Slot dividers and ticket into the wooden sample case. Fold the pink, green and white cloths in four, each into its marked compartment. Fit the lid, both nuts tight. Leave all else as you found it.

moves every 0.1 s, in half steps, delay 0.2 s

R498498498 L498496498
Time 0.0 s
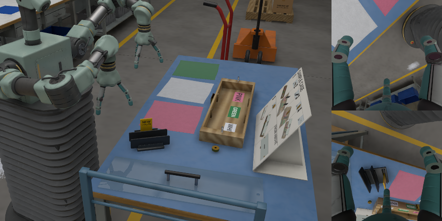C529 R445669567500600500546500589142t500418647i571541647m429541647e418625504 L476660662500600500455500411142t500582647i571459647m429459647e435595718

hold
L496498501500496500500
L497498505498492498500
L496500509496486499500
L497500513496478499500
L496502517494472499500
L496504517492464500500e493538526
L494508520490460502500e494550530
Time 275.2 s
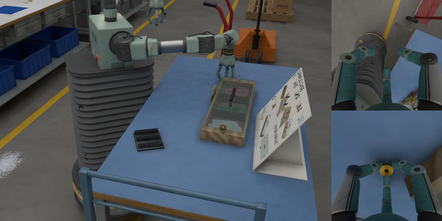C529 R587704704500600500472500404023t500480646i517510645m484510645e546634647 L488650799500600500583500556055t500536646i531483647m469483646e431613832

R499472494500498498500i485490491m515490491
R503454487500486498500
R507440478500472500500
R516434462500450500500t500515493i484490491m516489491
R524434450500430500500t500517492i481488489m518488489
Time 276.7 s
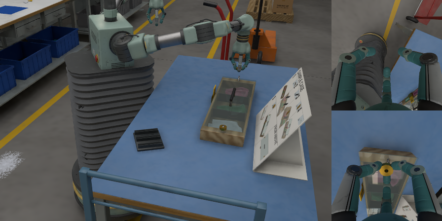C529 R600677681500600500578500437023t500481646i516510645m484510645e543617637 L488650799500600500583500556055t500536646i531483647m469483646e431613832

hold
hold
hold
R496498499500498500500
R496500499500494500500
R496502499500488500500
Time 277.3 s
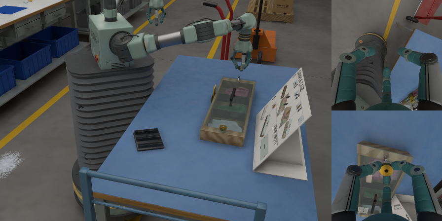C529 R601675679500600500583500445023t500481646i516510645m484510645e543616637 L488650799500600500583500556055t500536646i531483647m469483646e431613832

R498506498500480500500i479485487m520485487
R497510497500472500500
R498512498500466500500
R496512499500464500500
R496512499500464500500
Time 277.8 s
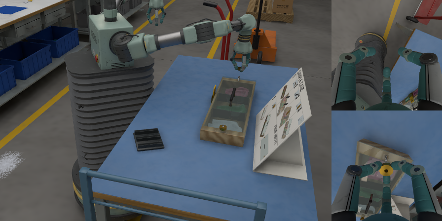C529 R601677679500600500590500455023t500480646i516510645m483509645e543616637 L488650799500600500583500556055t500536646i531483647m469483646e431613832

R496512499500464500500t500519490i480486487
R496514499500464500500
R496512499500468500500i481486487m519486488
R496512499500472500500
R496512499500476500500t500517491i483487489m517487490
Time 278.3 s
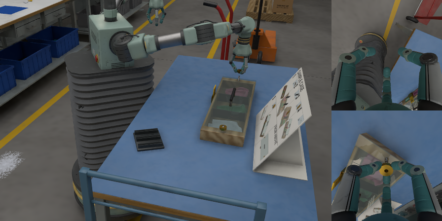C529 R600680679500600500598500482023t500480646i516510645m483509645e543618636 L488650799500600500583500556055t500536646i531483647m469483646e431613832

R496512499500482500500t500514493i487489492m513489492
R498512498500488500500
R498512498t500515493
R498514498500496500500i486489492m514489492
R498514498t500516492i485489491m515489491
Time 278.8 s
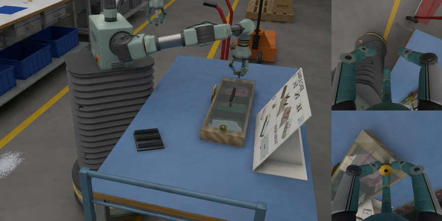C529 R600683679500600500600500494023t500480646i517509645m483509645e544619636 L488650799500600500583500556055t500536646i531483647m469483646e431613832

R497512497
R497512497i486489491
R497512497
R495512497
R496512499t500516492i485488490
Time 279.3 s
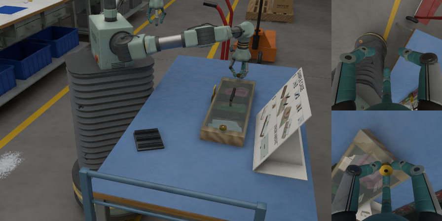C529 R600686679500600500600500496023t500480646i517509645m483509645e544621636 L488650799500600500583500556055t500536646i531483647m469483646e431613832

R498512498
R498512498t500519491i481486488m518486489
Rt500521489i478484485m521485486
R498496498t500524487i475483483m524483483
R497496497
